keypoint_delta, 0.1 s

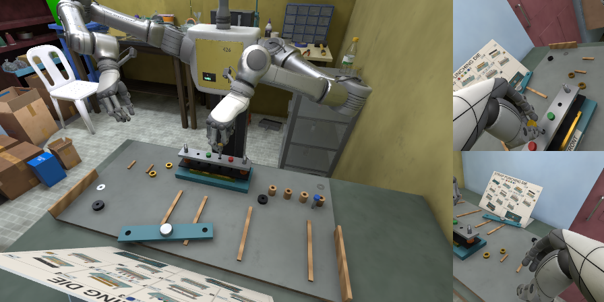R -328 365 644, 33 94 -9, -11 -6 -99, 31, tips 15 27 134, 26 75 135, 7 74 136, -11 43 71. L -11 372 496, -1 100 0, 65 0 76, 7, tips 16 -38 134, 26 -60 136, 7 -61 135, -11 -46 60. Base. Camera 517, 1 63 78, 100 -2 0

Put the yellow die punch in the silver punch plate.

R500500500501500504500500495t500500500i500500500m500500500r500500500 L500504500495500496504500506t500488496i498507497m500505498r500501501 B500500500
